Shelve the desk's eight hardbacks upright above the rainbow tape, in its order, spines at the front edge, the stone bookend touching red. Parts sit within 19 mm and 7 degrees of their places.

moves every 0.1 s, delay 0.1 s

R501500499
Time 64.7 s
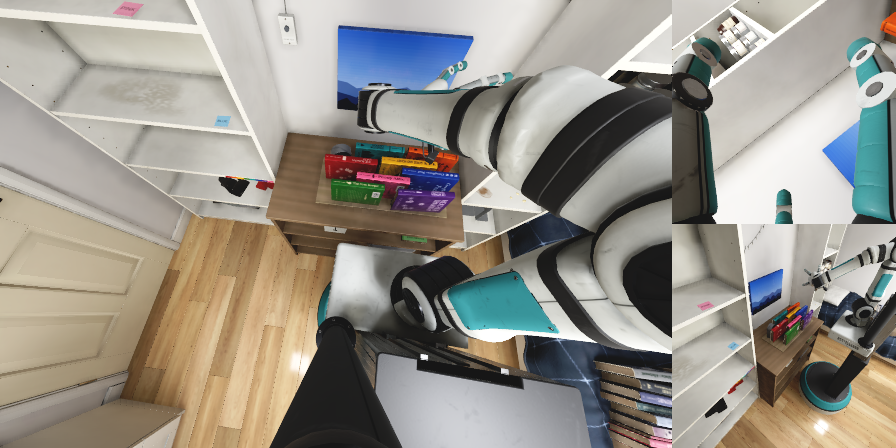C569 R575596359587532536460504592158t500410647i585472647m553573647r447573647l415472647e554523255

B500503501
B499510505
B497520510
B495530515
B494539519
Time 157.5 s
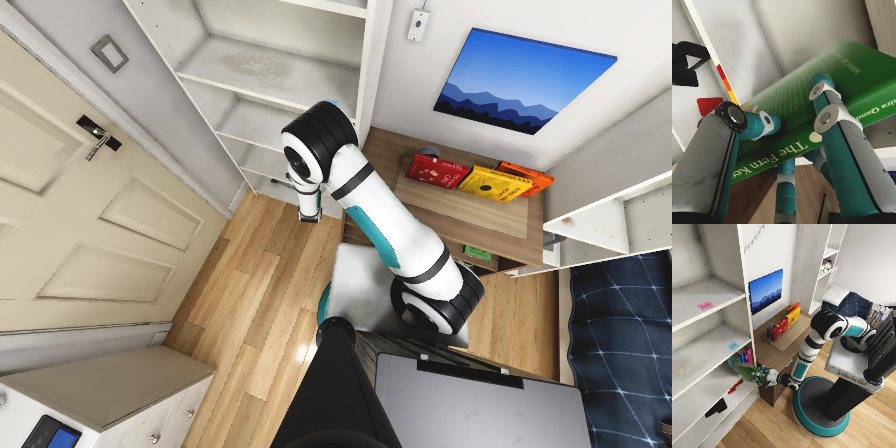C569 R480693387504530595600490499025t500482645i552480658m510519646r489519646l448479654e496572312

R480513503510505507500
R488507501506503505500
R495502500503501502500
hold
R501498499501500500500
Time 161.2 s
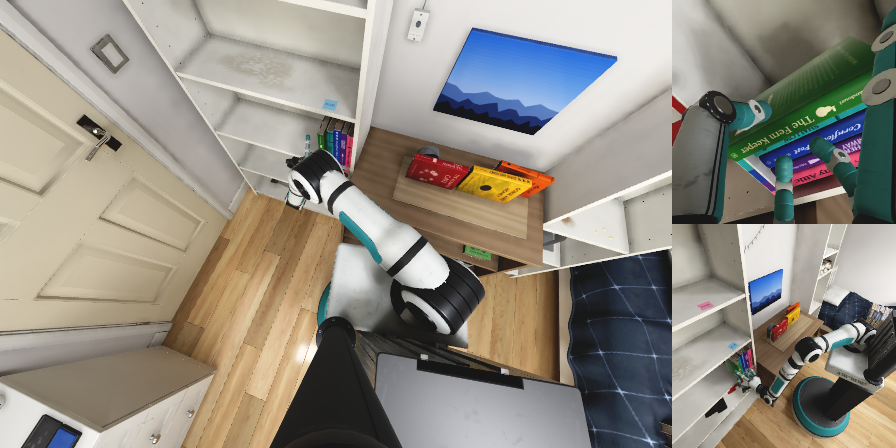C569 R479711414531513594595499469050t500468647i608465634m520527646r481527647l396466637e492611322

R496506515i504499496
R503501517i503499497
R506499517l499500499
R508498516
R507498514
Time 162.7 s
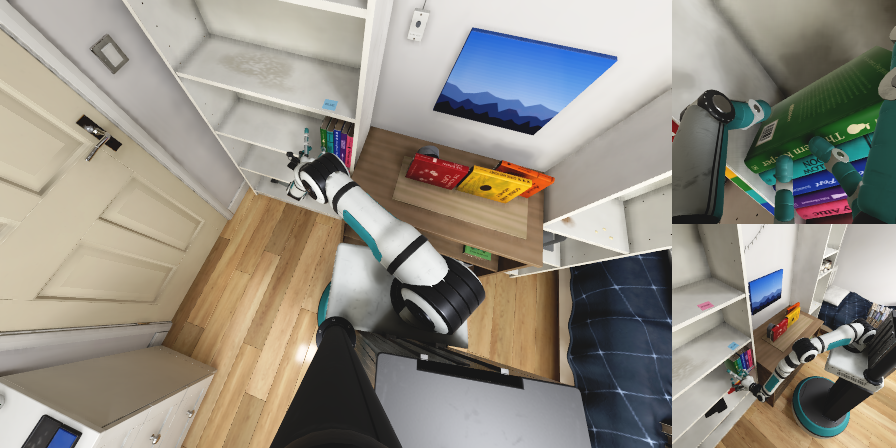C569 R478715426528516595596500472050t500467647i612464630m519527647r481527647l387463629e496617325

R503496476499501503500m503503500
R513492467499504506500m501501499
R524489463498506509500m499499499
R534487463498507511500
R539485464497508512500
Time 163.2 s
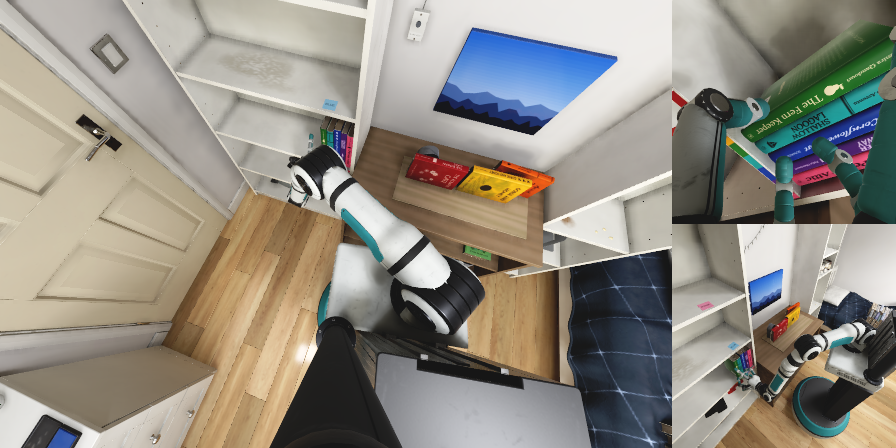C569 R484712413531521593594507467054t500465647i612464630m521529647r480528647l387463629e494606323

R541485466496509512500
R542484467496509512500
R545484468496509512500
R546484471496509513500
R549484477495509513500
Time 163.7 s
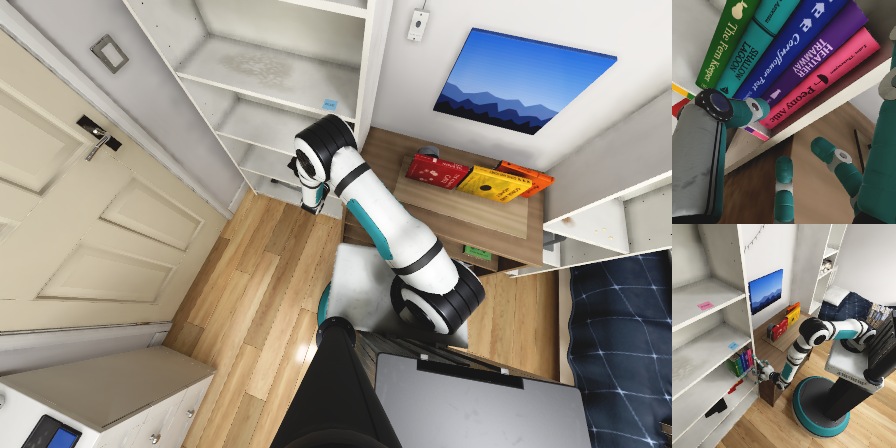C569 R505705395537534586585524454054t500465647i612464630m521529646r480528647l387463629e498584322

R551484482494509513500
R552484486494509514500
R553484489494509514500
R554485491493509513500
R554485492493508513500
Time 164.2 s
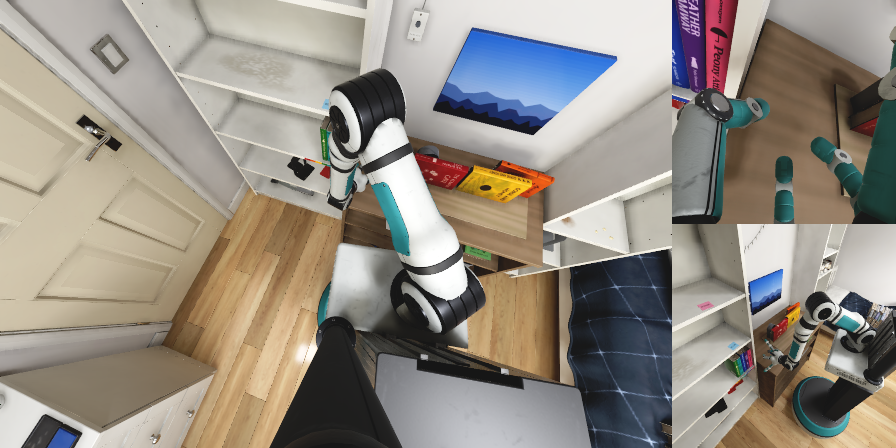C569 R532698386539553576568538438054t500465647i612464630m521529646r480528647l387463629e517564323

R554485493493508514500
R554485494494508514500
R554485494494508513500
R554486494493508513500
R554486495493509513500
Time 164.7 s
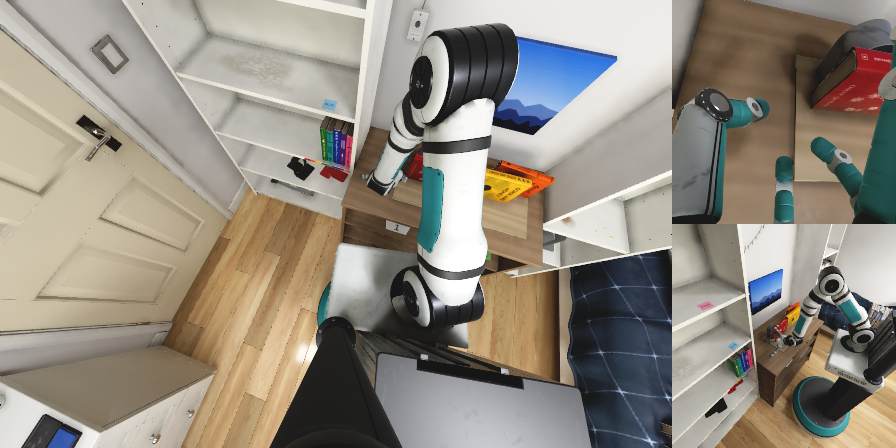C569 R560691383533571563548545424054t500465647i612464630m521529646r480528647l387463629e543548318

R555486495494509513500
R554486495494508513500
R554487495493508513500
R553488495493509512500
R552489496493509511500
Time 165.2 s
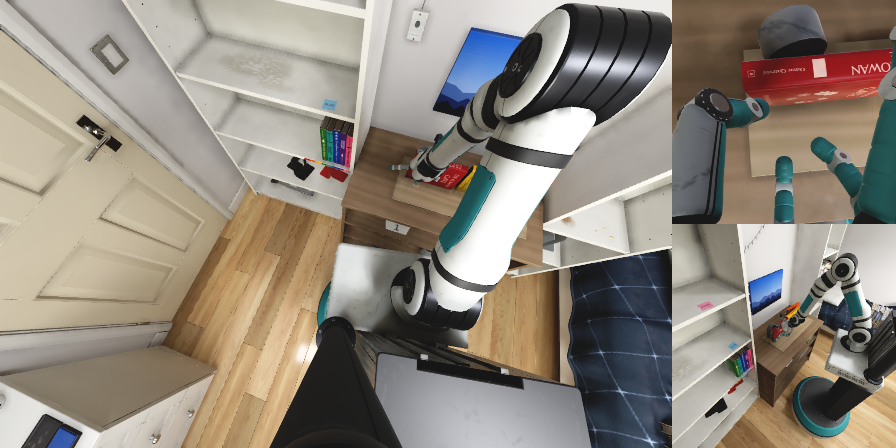C569 R588684380522585548524543413054t500465647i612464629m521529646r480528647l387463629e564539307

R551490497492509511500
R551492497492509511500
R552494496491510510500
R551493497491510509500
R551493498490510508500
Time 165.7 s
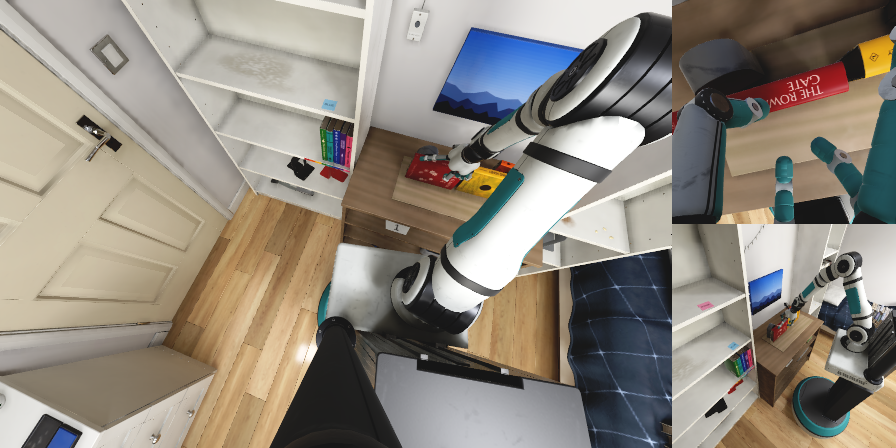C569 R615680379511594532501532405054t500465647i612464629m521529646r480528647l387463629e578541303

R550493498490510508500
R549494498490510507500
R548493498490509507500
R545494499490509507500
R541494499491509506500
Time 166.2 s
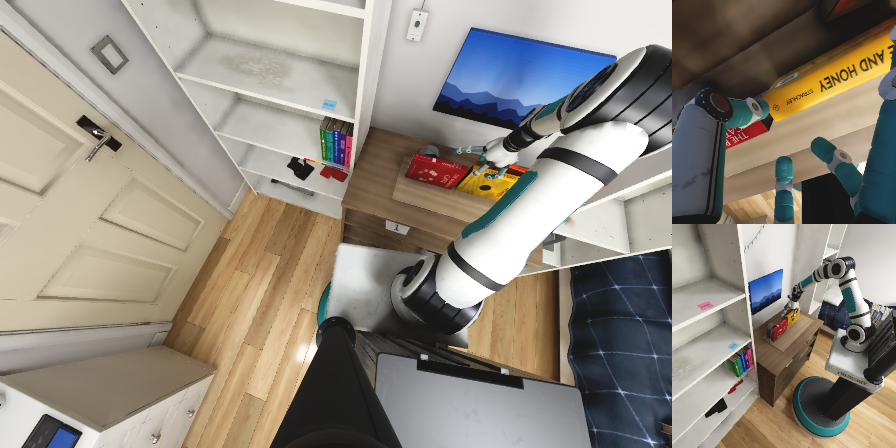C569 R642677377500599513480513403054t500465647i612464629m521529646r480528647l387463629e592550307

R531495499493507504500
R521496499496505503500
R510498499498502501500
hold
hold
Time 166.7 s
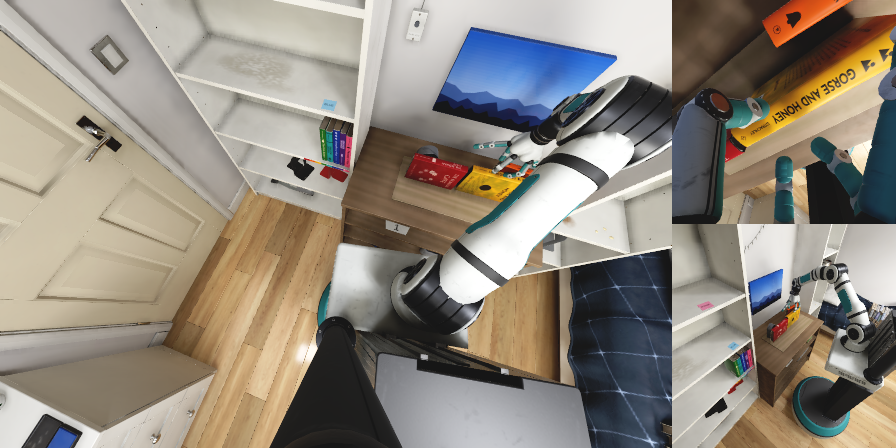C569 R656675377493600502469500405054t500465647i612464629m521529646r480528647l387463629e601561310

hold
hold
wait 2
R498499499
hold
hold
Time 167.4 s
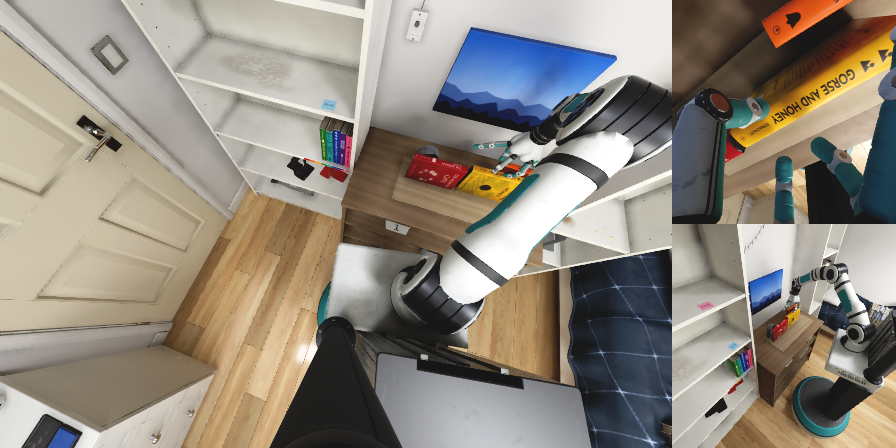C569 R656675377494600502469500405054t500465647i612464629m521529646r480528647l387463629e601560311

hold
R501512498t500503500m498498500r502497500
R503524497t500505500m497496500r503496500
R509528496t500505500r503496500
R514523495t500505500m497496500r503496500
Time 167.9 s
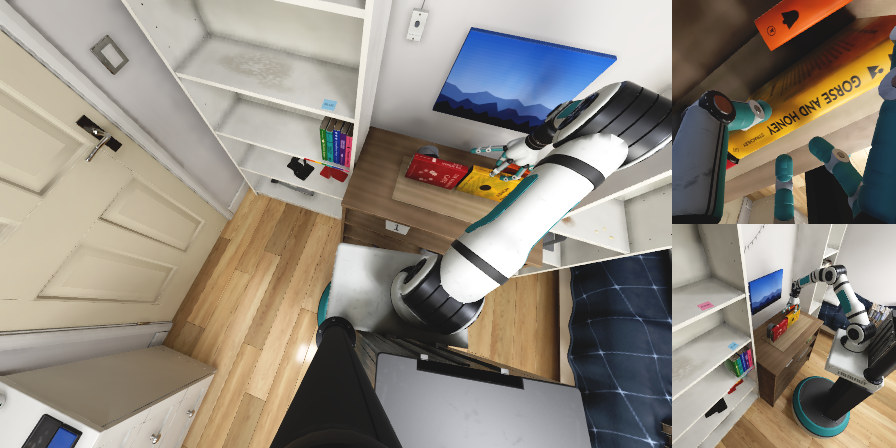C569 R657682376493600502469500405047t500469647i612464629m519526646r482526647l387463629e602563312

R515517494t500505500m497496500r503496500
R513512494t500505500m497496500r503496500
R508506496t500505500m497496500r503495500
R503503498t500500499m497496500r500499500
Rt500511494i498500502m496493496r506492495l502501502
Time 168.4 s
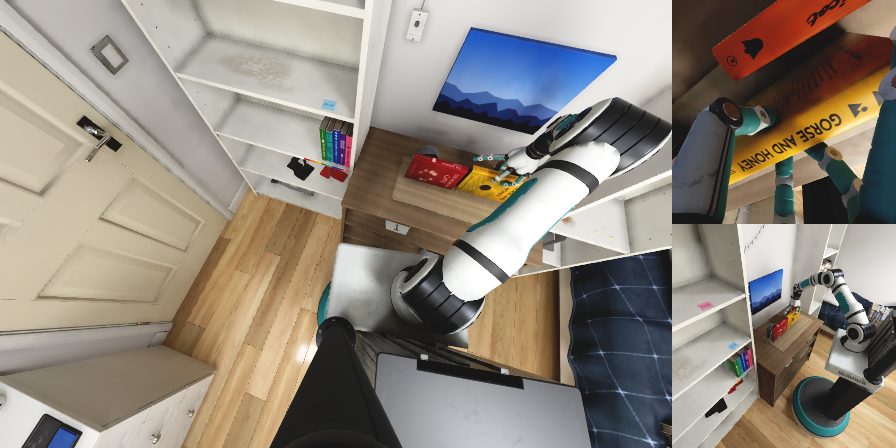C569 R664689374493600502469500405036t500474647i612464629m515522647r485521648l387463629e607570313

R500500499t500521488i494502505m491485491r511484490l505502504
Rt500529482m487480486r515478485l506502505
Ri494502505m488480487l506502505
Rt500527483i494502505r513479486l506502505
Ri494502505r512478486l506502505
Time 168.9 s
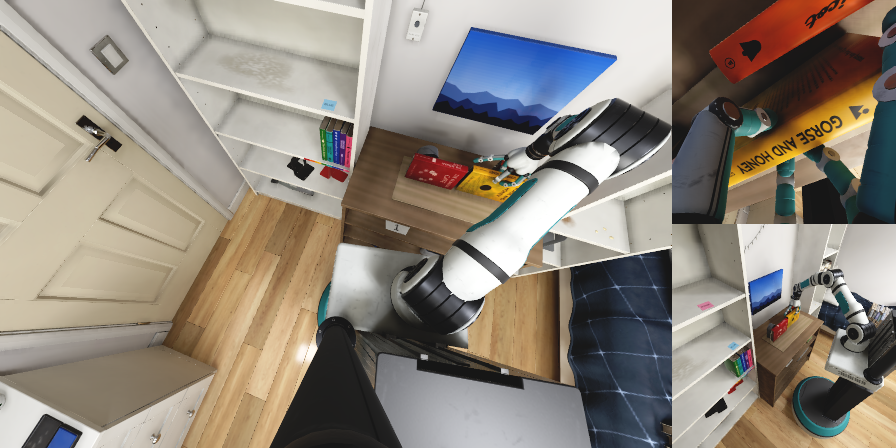C569 R664690374493600502469500405031t500477645i606466635m513520645r487520646l394465634e607571313

Ri494502504m489480487l506502504
Ri494502504l506502504
Ri494502504m490479487r511478486l507502504
Ri494502503l507502504
Rl507502504
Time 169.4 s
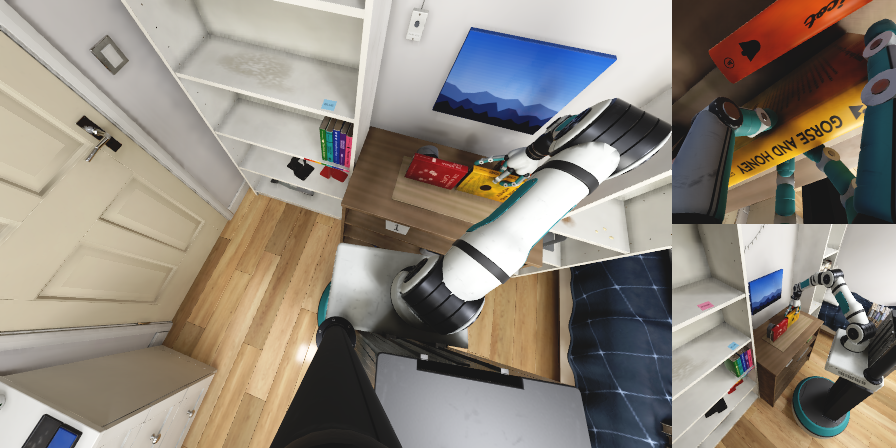C569 R664690374493600502469500405031t500476645i597469642m513520645r487520646l403468641e607571313

R499497499i497501501l506502503
Ri496501502r510477486
hold
hold
Ri497501501l505502501
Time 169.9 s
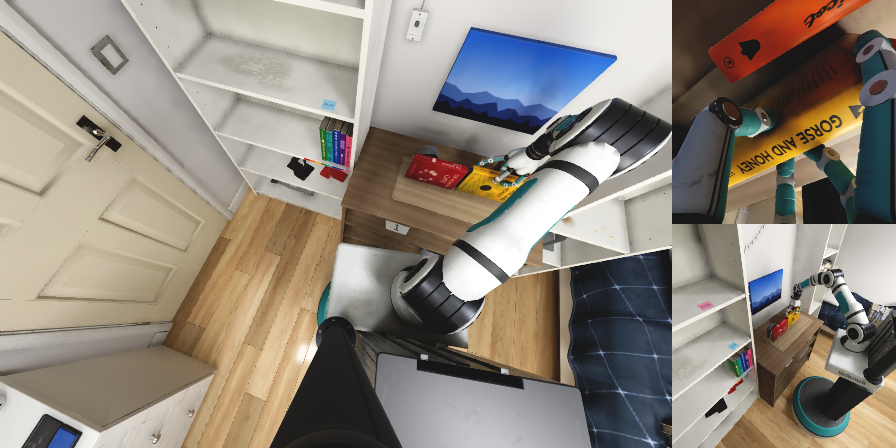C569 R664690374493600502469500405031t500476645i590471645m513520645r487520646l410471644e607570312

Ri485505506m491479487l517506506
Ri483506506l517505506
Ri483506505l517505505
Ri483507504l517506503
Ri484508503l516509503
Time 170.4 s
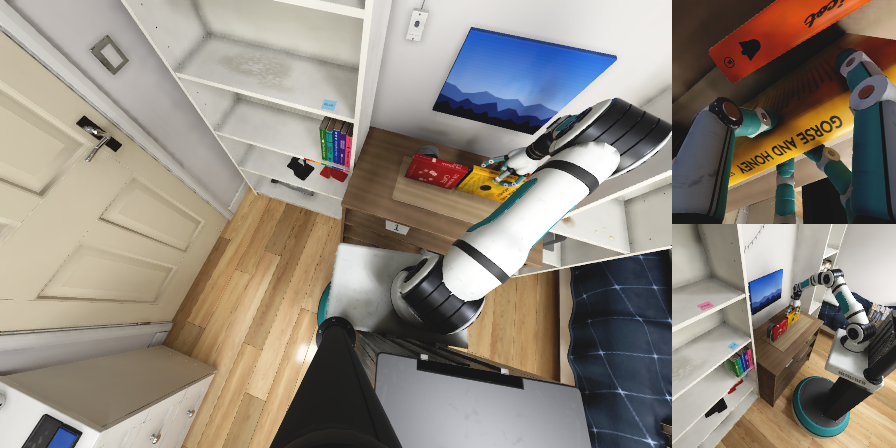C569 R664690374494600502469500405031t500477645i575474650m513520645r487520646l427474650e607570312

Ri484510503l515512502
Ri485513502l514515501
Ri486515501l513517501
hold
hold
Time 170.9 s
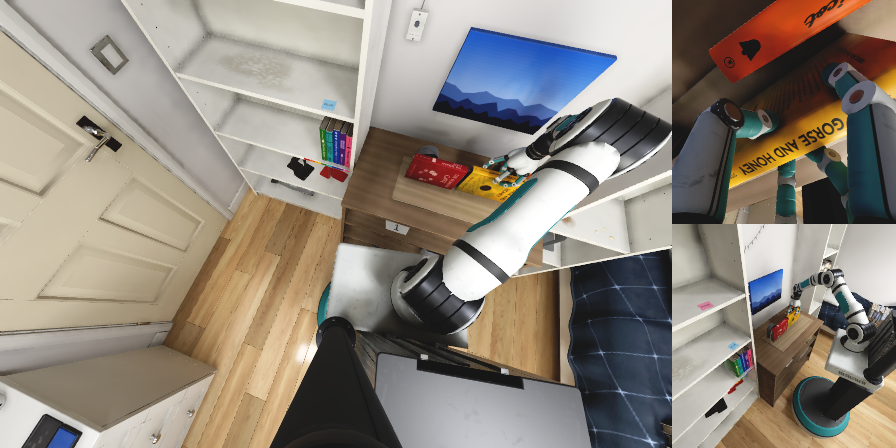C569 R664690374493600502469500405032t500479645i563478652m513522646r487522646l436478652e607570312

R499486497500499499500
R499474493501498497500
R496465484502495494500
R491463475502493492500
R483465473503491491500
